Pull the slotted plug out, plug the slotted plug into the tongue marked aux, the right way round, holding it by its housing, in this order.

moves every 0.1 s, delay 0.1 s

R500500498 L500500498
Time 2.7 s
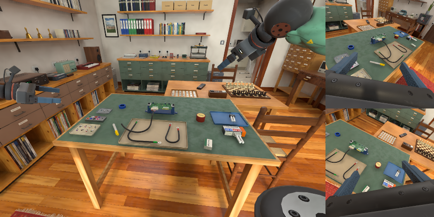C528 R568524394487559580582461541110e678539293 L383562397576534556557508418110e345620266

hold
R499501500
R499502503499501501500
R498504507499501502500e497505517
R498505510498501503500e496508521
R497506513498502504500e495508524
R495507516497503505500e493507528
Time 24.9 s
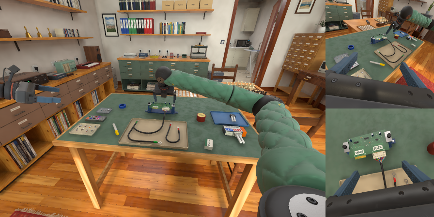C528 R505596453506590544599500487110e616571379 L383561396576534555557508418110e346620265

done
